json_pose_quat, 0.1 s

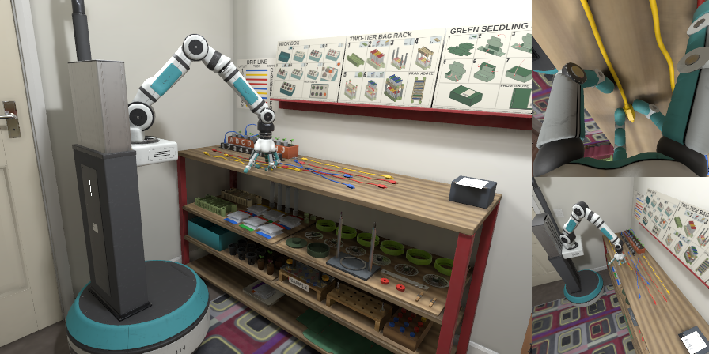R 513 -271 780, 0 4 -100, 30 -95 -3, 39, tips 0 -28 133, 113 -37 129, 16 23 132, -17 22 132, -113 -36 129. Base. Camera -622 -1312 1173, 71 65 -27, 68 -74 2
{"arm": {"position": [0.513, -0.271, 0.780], "rotation": [0.018, -0.988, -0.153, -0.005], "gripper": 0.039, "thumb": [0.000, -0.028, 0.133], "index": [0.113, -0.037, 0.129], "middle": [0.016, 0.023, 0.132], "ring": [-0.017, 0.022, 0.132], "little": [-0.113, -0.036, 0.129]}, "base": [0.000, 0.000, 0.000]}

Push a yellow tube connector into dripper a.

{"arm": {"position": [0.513, -0.270, 0.779], "rotation": [0.018, -0.988, -0.152, -0.006], "gripper": 0.038, "thumb": [0.000, -0.026, 0.133], "middle": [0.016, 0.022, 0.133], "ring": [-0.016, 0.022, 0.133]}}
